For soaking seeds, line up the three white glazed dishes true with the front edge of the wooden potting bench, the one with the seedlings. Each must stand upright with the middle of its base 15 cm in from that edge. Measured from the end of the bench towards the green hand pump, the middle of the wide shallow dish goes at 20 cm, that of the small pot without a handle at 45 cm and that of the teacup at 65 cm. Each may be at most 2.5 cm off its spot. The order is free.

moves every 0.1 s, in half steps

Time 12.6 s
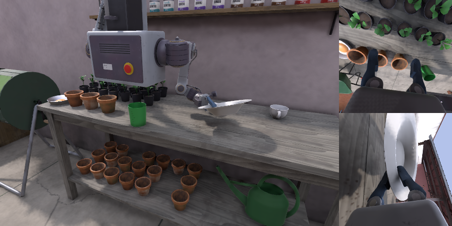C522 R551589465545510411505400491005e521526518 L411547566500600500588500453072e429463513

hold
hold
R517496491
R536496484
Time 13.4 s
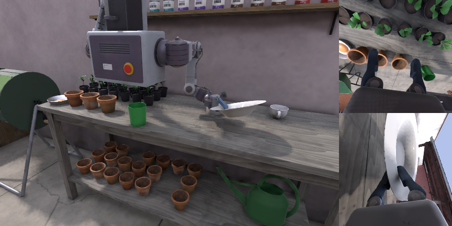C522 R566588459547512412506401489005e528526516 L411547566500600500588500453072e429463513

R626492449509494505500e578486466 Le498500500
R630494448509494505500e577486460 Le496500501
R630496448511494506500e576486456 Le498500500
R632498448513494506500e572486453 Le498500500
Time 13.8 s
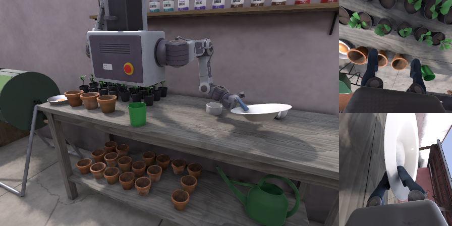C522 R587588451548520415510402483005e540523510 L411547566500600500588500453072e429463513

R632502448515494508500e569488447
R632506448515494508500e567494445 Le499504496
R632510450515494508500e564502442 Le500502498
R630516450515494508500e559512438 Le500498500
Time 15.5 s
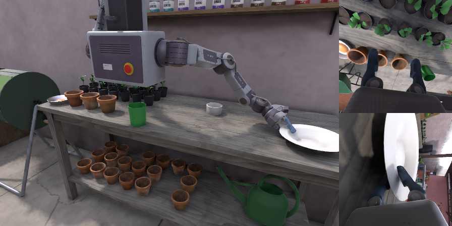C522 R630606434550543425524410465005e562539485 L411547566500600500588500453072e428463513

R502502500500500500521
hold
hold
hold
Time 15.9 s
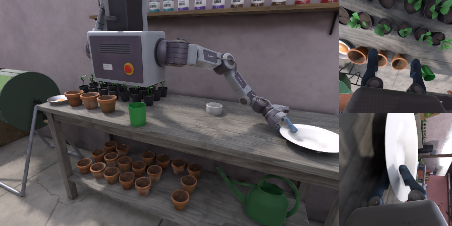C522 R630606434550543425524410464020e562539485 L411547566500600500588500453072e428463513

R498500500
hold
R495494507
R485484519
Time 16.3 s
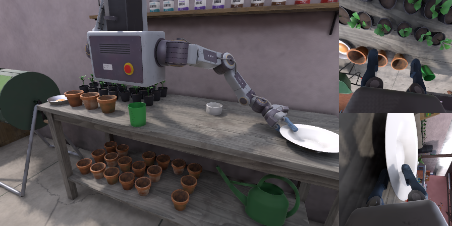C522 R630606434550543425524410465027e562539485 L411547566500600500588500453072e428463513

R473476532
R466472546
R462472554
R458474559
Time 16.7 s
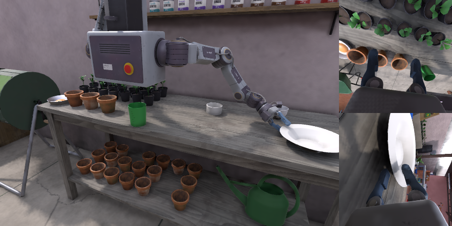C522 R625602441550543425524410464027e560533490 L411547566500600500588500453072e429463513

R455466565
R449452577
R455446588507498503500
R472452595517494507500
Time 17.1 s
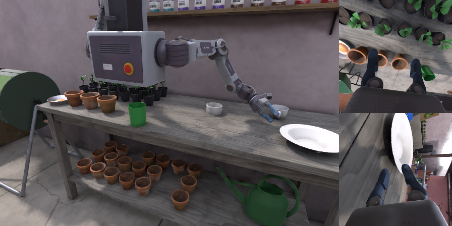C522 R617595454551545426525411463027e555524497 L411547566500600500588500453072e429463513

R503466597528488512500
R532480592535486515500
R554488587541484516500
R563492581543484516500
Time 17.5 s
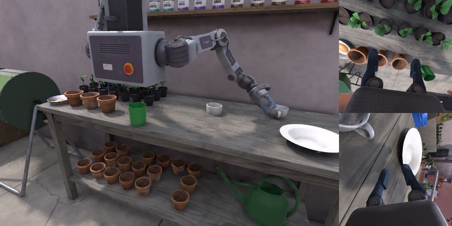C522 R622591468551562440535421449027e554513497 L411547566500600500588500453072e428463513

R565490581543484514500
R563486581545486513500
R557482584545486513500
R552476587547486513500
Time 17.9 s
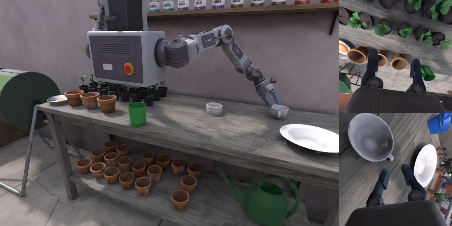C522 R631589482550577461545439435027e558509491 L411547566500600500588500453072e428463513

R546474592546488511500
R539474597546488511500
R530488591542490510500
R519510570538492508500
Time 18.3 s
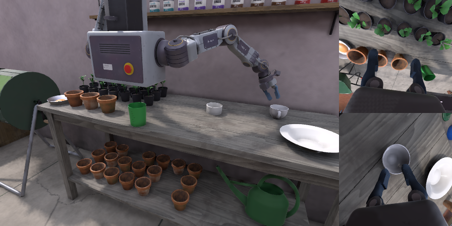C522 R637586497546587484552458425027e561508486 L411547566500600500588500453072e428463513

R511524545529494506500
hold
hold
hold
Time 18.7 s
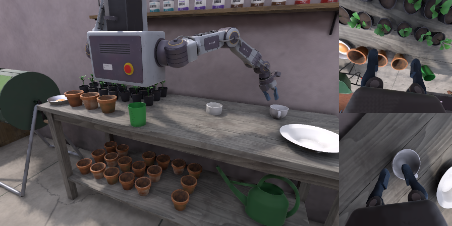C522 R638589500545589493554467423027e563511483 L411547566500600500588500453072e428463513

R500502502
hold
hold
R499522496
R499542492
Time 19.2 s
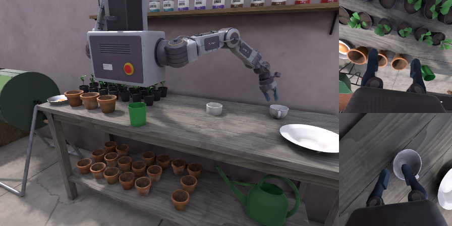C522 R638591500545589493554467423027e563511483 L411547566500600500588500453072e428463513

R500562488
R502568490
R505562491
R505552493
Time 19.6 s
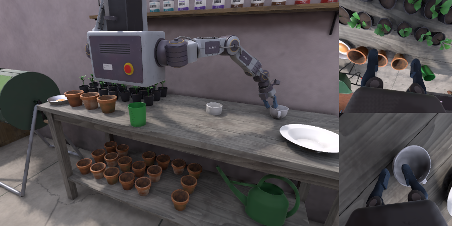C522 R639601499545589493554467423027e564519483 L411547566500600500588500453072e428463513

R503534495
hold
hold
hold
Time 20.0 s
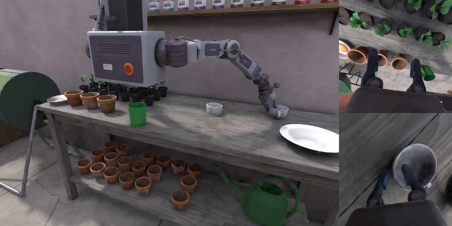C522 R639604498545589493554467423027e565523483 L411547566500600500588500453072e428463513

hold
R500502500500500502473
hold
R500502500
R500504500
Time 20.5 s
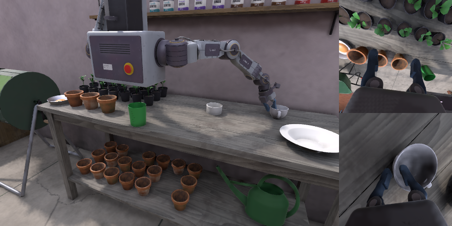C522 R639605498544590493554468423014e565523483 L411547566500600500588500453072e428463513

hold
R500504500
R500500500
R500496500
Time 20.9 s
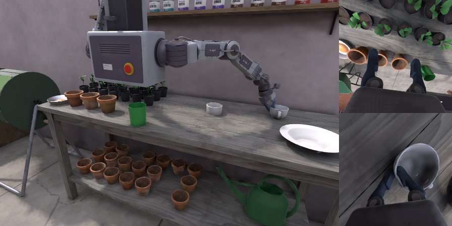C522 R639605498544590494554468423003e565524483 L411547566500600500588500453072e428463513

R500480500
R500460500
R502442500
R500438500
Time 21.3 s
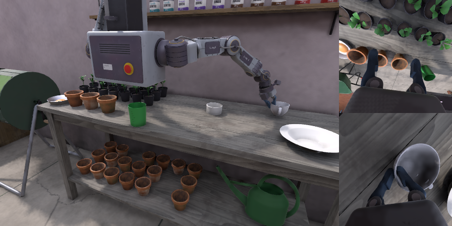C522 R639599498544590494554468422002e565519483 L411547566500600500588500453072e428463513

R500452498
hold
hold
hold
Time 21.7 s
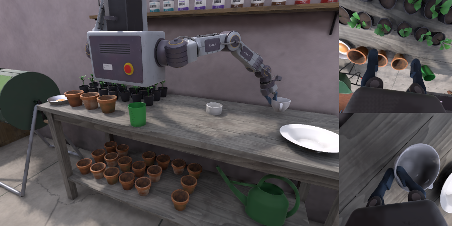C522 R639594498544590494554468423002e564514482 L411547566500600500588500453072e428463513

hold
R476498500500508498500
R447496498500516498500
R410492495500528500500
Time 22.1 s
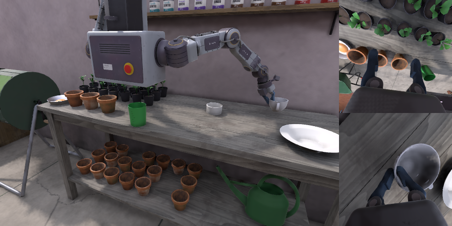C522 R634594498544589492550468420002e563511483 L411547566500600500588500453072e428463513

R383490489498536500500
R366488484498544502500
R357488479498548500500
R357490475498550502500
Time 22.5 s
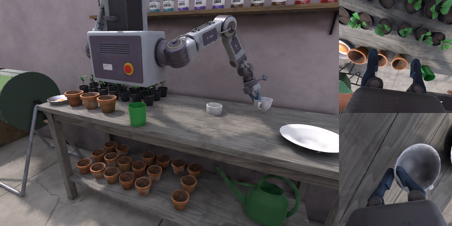C522 R613592496541589482530468410002e558499484 L411547566500600500588500453072e429463513

R358490473498550502500
R362490468498550502500
R363490466498550500500
R365492464498552500500
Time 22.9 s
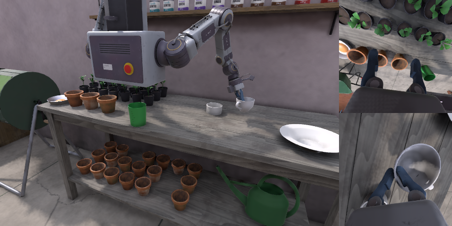C522 R591591491534590471504468405002e553491484 L411547566500600500588500453072e429463513

R365494462498552500500
R364498458498552502500
R364500454498550502500
R363506452498550502500
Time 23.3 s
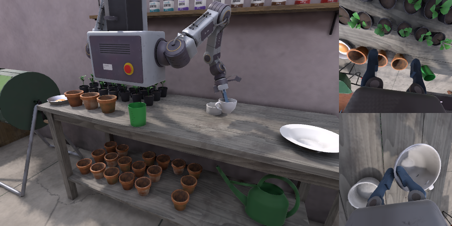C522 R569591485525590463478468408002e551487483 L411547566500600500588500453072e429463513

R363512448498552500500
R367528447498550502500e512522510
R377542448498548502500
R405556458498540502500
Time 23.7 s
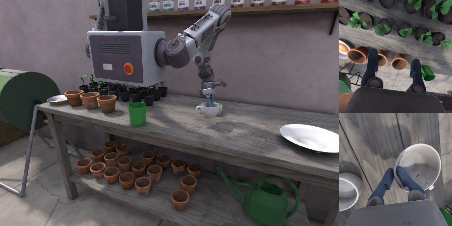C522 R549595477514589457454468417002e551489485 L411547566500600500588500453072e429463513

R437560471498532502500
R465554485500520502500
R485542494
R493526497
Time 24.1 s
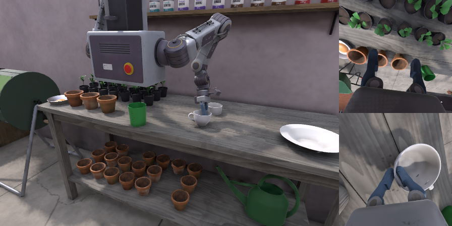C522 R543604474509589456446467423002e554498489 L411547566500600500588500453072e429463513

R498514500500502500500
hold
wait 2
R500498500500500500524
hold
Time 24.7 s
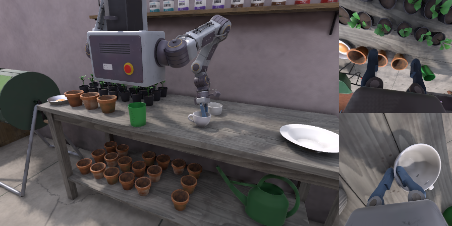C522 R543605474509589456445467423002e554499490 L411547566500600500588500453072e428463513

R500496500
R500492502
R503476504
R505456505
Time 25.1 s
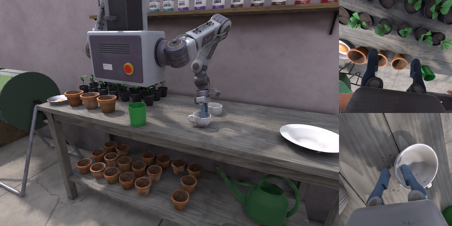C522 R543603474509589456445467423028e554498490 L411547566500600500588500453072e428463513

R510424513502500502500
R516404524503502504500
R532414554507504507500
R549440584512506510500
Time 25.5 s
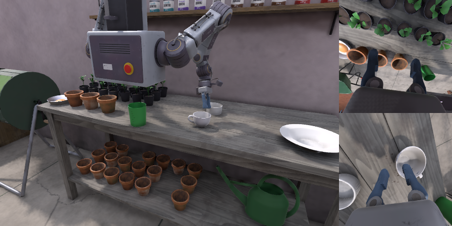C522 R545591478507590458445468423030e551486481 L411547566500600500588500453072e428463513

R561470608514508514500
R567488621517508516500
R570498627519508517500
R570502629519506517500
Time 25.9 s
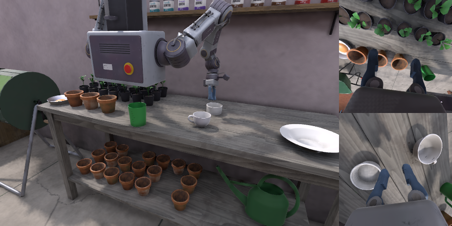C522 R555587496497594465444470423030e551486481 L411547566500600500588500453072e428463513

R570506629519506515500
R567510623519506515500
R552528599518504511500
R537542569514504510500
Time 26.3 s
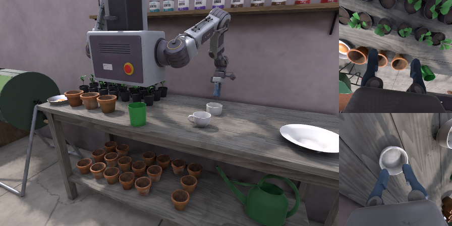C522 R566589516488596475444472422030e552494489 L411547566500600500588500453072e429463513

R520540537
R509526517507502503500
hold
hold
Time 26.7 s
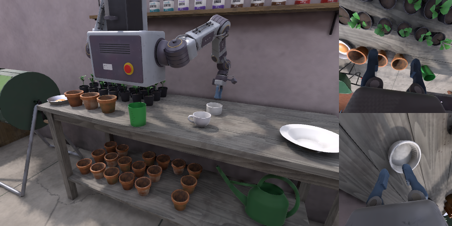C522 R568593520485596479444474422030e554499491 L411547566500600500588500453072e428463513

hold
hold
R500520500
R500542500
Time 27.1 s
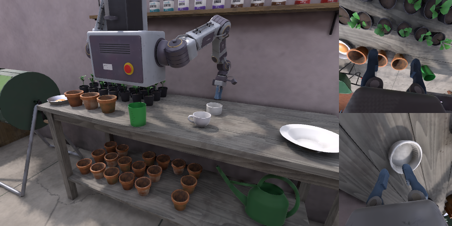C522 R568595520485597479444474422030e554500491 L411547566500600500588500453072e428463513

R498562498
R498570498
R497564496
R498552498
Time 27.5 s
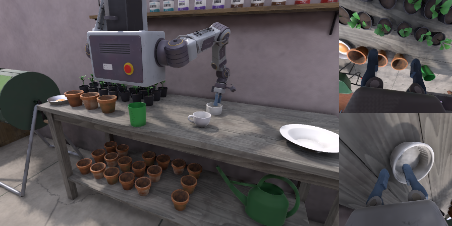C522 R568606520485597479444474422030e555507494 L411547566500600500588500453072e429463513

R500532498
hold
R500506500
hold
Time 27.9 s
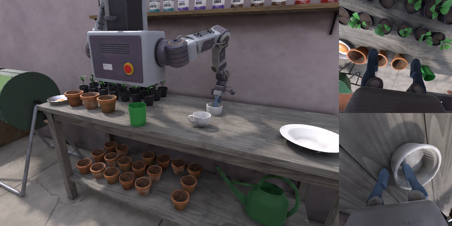C522 R568609520485597479444474422030e555510494 L411547566500600500588500453072e428463513

hold
hold
R500502500500500500470
hold
R500504500
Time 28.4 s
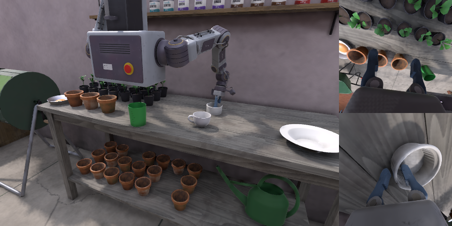C522 R568609520485597479444474422019e555510494 L411547566500600500588500453072e428463513

hold
R500504500
hold
hold
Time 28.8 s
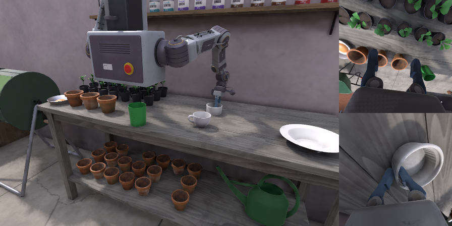C522 R568609520485597479444474422004e555510494 L411547566500600500588500453072e428463513

R500498500
R500482500
R500462500
R500442500
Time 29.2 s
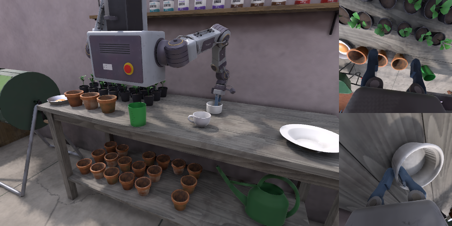C522 R568606520485597480444475421004e555508494 L411547566500600500588500453072e428463513

R500436500
R500452500
hold
hold
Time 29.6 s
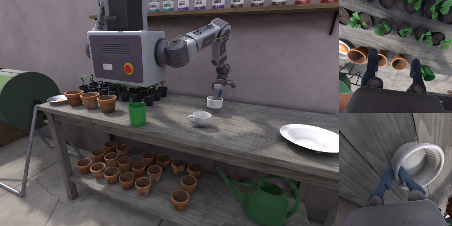C522 R568599520485597479444474422004e555502492 L411547566500600500588500453072e428463513

hold
hold
R509496480
R518494457
R531490426
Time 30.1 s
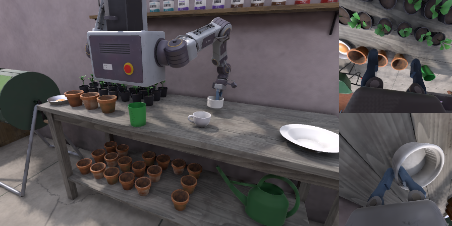C522 R569598517485597479444475421004e556501490 L411547566500600500588500453072e428463513

R538488401498500500500
R543486384
R544486376
R543488372
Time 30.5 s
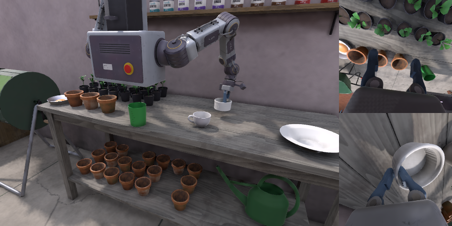C522 R575596501485597479444475421004e560497478 L411547566500600500588500453072e428463513

R541488370
R538492367
R536496367
R534504365
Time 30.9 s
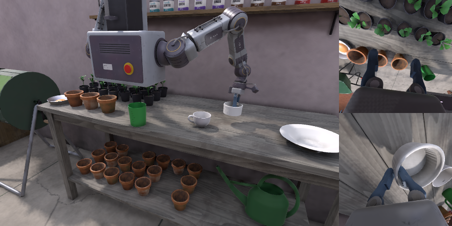C522 R582595479485597479444475421004e563494465 L411547566500600500588500453072e428463513

R532512368
R528532378
R524550393
R517560425
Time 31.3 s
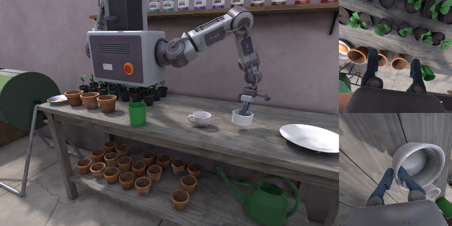C522 R587599460485597479444474421004e565496454 L411547566500600500588500453072e428463513

R511558454
R505548479
R503536491
R502522498
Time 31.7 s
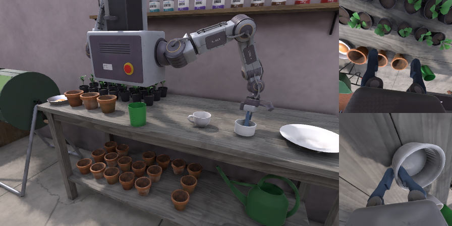C522 R588608454485597479444474422004e567502453 L411547566500600500588500453072e428463513

hold
hold
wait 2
R500502500500500500524
R500500500
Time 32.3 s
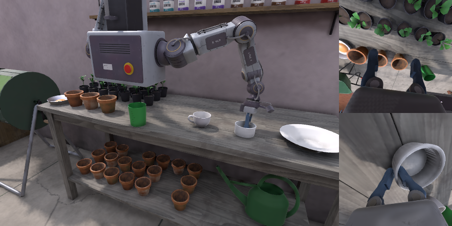C522 R588609454485597479444474422004e568503453 L411547566500600500588500453072e429463513

R500498500
R500494500
R500482502e495486493
R502466502e490476489
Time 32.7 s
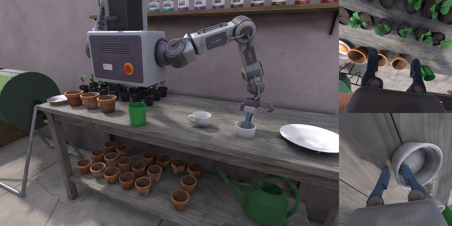C522 R588608454485597479444474422028e567502453 L411547566500600500588500453072e428463513

R503440504
R503418504
R503402504
R502398502
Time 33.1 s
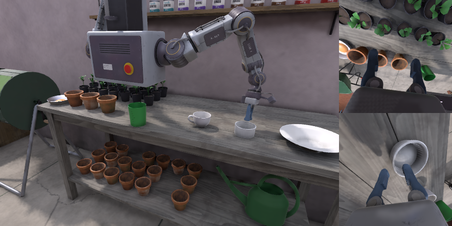C522 R588597455485597479444475421030e564494451 L411547566500600500588500453072e428463513

R502408502
R500426500
R500452500
hold
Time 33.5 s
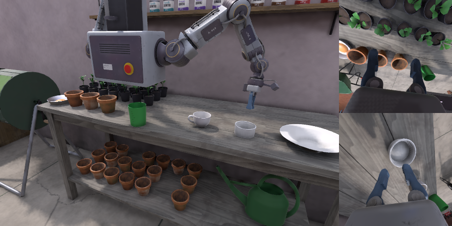C522 R589584455485597479444475421030e558485450 L411547566500600500588500453072e428463513

R500490500
hold
hold
hold
